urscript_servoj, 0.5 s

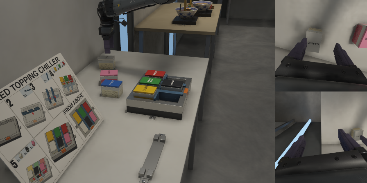R joints -29 6 -11 132 -1 -103 14, 255 -194 296, 0 0 -100, 0 100 0, 94. L joints 7 3 -25 74 -29 -78 54, 407 87 121, 0 0 -100, -2 100 0, 78. Torso joints 771. Base. Camera 58 1447 594, 13 -87 -47, -99 -14 -2
servoj([-0.4976, 0.1056, -0.1999, 2.3117, -0.0227, -1.8035, 0.2479]) # right
rq_move(0) # right
servoj([0.1246, 0.0574, -0.4386, 1.2918, -0.5014, -1.3591, 0.9389]) # left
rq_move(44) # left
set_torso([0.771])
set_base([0.000, 0.000, 0.0000])

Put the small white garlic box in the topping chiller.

servoj([-0.4979, 0.1037, -0.1989, 2.3115, -0.0221, -1.8040, 0.2455]) # right
servoj([0.2457, 0.0061, -0.5066, 1.0734, -0.4232, -1.2597, 0.9302]) # left
set_base([0.000, 0.000, 0.0001])
